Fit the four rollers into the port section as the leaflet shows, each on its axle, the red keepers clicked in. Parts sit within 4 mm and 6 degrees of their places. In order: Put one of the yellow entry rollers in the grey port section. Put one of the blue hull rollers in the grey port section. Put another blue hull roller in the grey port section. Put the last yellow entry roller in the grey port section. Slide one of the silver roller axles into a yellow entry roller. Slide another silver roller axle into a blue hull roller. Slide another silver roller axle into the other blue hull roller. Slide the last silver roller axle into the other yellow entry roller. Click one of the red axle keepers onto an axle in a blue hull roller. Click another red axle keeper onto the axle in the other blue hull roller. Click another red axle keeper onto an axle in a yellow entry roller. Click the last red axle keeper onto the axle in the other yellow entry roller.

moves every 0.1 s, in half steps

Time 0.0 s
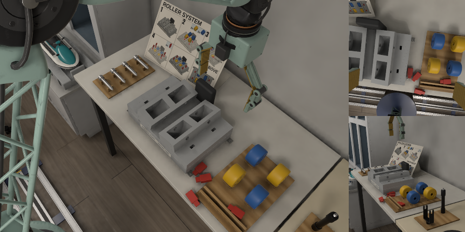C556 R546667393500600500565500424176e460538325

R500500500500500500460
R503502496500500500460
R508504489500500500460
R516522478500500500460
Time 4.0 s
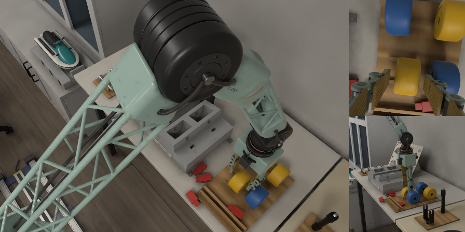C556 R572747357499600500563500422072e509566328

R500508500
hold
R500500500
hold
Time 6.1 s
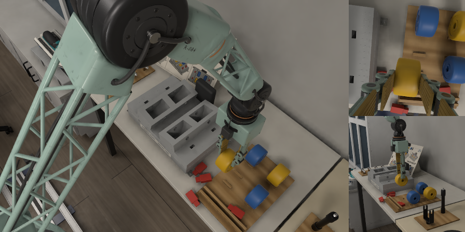C556 R558728370502600495563495423050e488553334

R409446581495498498500
R407452582495498498500
R403458583495500498500
R403464583495500498500
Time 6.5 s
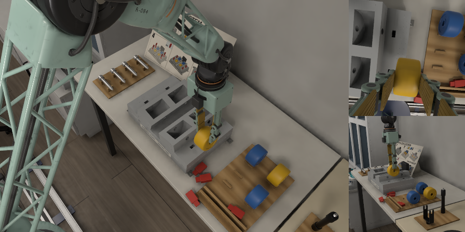C556 R535716389507599489564487424050e470547342

R403478583494498496500
R409492581495498496500
R426514565498500496500
R447530545501500497500
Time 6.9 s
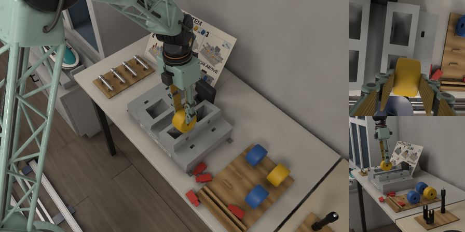C556 R518713404512598484563480425050e457547352

R470536524502500499500
R487526509
R497514504
R500502500501500502500
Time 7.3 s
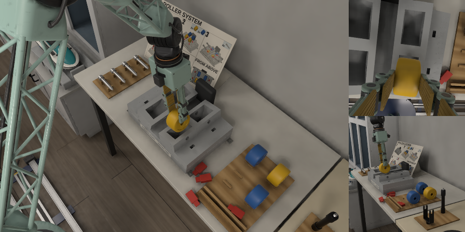C556 R512720409513598484563480425050e457549356

hold
R500498500
hold
hold
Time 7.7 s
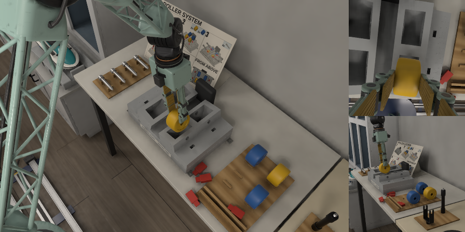C556 R512720409513598485563480425050e457549356

R500500500
hold
hold
hold
